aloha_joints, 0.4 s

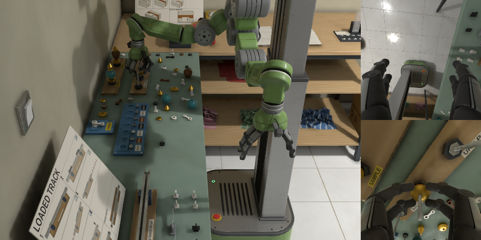R joints 8 -3 39 65 135 127 -91, 504 -255 39, -1 0 -100, -79 -62 1, 19, tips 19 -19 130, 18 17 130, -18 15 130, -18 -18 131. L joints 94 -31 93 54 111 159 -160, 54 565 210, 0 0 -100, 100 7 0, 126, tips 18 74 147, 18 -74 147, -18 -74 147, -18 74 147. Torso joints 741. Base. Camera 305 1602 1016, 0 -83 -56, -100 0 -1
[1.646, -0.540, 1.626, 0.950, 1.934, 2.770, -2.790, 1.00, 0.018, 0.074, 0.147, 0.018, -0.074, 0.147, -0.018, -0.074, 0.147, -0.018, 0.074, 0.147, 0.135, -0.044, 0.685, 1.130, 2.352, 2.217, -1.587, 0.15, 0.019, -0.019, 0.130, 0.018, 0.017, 0.130, -0.018, 0.015, 0.130, -0.018, -0.018, 0.131, 0.741, 0.000, 0.000, 0.000]

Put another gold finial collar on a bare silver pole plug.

[1.646, -0.540, 1.626, 0.950, 1.934, 2.770, -2.789, 1.00, 0.018, 0.074, 0.147, 0.018, -0.074, 0.147, -0.018, -0.074, 0.147, -0.018, 0.074, 0.147, 0.136, -0.039, 0.659, 1.130, 2.376, 2.178, -1.563, 0.17, 0.019, -0.021, 0.130, 0.018, 0.018, 0.130, -0.018, 0.016, 0.130, -0.018, -0.019, 0.131, 0.741, 0.000, 0.000, 0.000]
